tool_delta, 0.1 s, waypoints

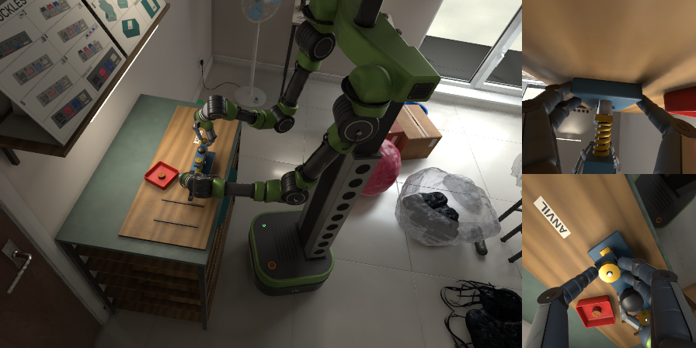R -133 1070 1070, 1 100 0, 81 -1 -59, 29, tips 0 -24 145, 12 21 147, -12 24 147. L -151 1168 935, 11 68 72, -99 3 13, 80, tips 0 46 144, 12 -54 146, -12 -47 146. Base. Camera 2082, 9 76 64, 99 -11 0

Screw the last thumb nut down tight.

R499500501501500472512t500494500i500508500m500505500 L502499502500501501485t500458489i500539493m500531496 B500501500
